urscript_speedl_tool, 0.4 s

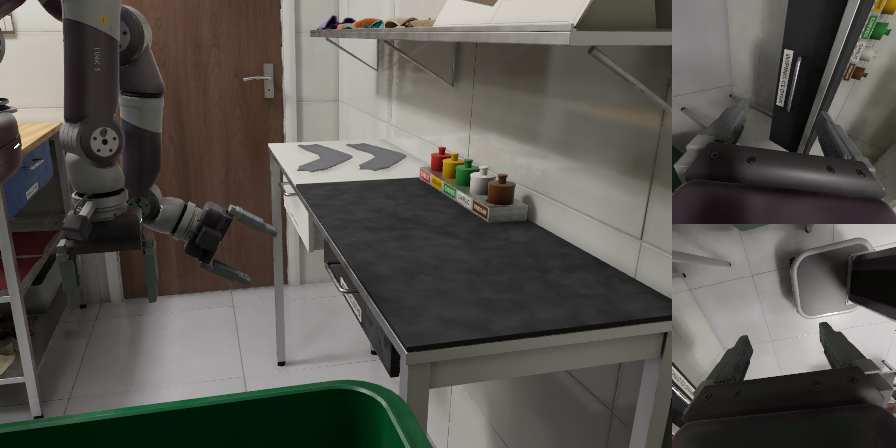R -315 354 760, 1 100 0, -98 1 -22, 94. L -145 387 1008, 85 50 17, 49 -86 10, 94. Base. Camera 1208, 0 31 95, 100 0 0

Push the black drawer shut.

speedl(in_tool([0.000, 0.000, 0.000, 0.00, 0.00, 0.00]), a=5) # right
rq_move(0) # right
speedl(in_tool([0.000, -0.003, -0.027, 0.07, -0.01, -0.01]), a=5) # left
rq_move(0) # left
set_base([0.000, 0.000, 0.000])
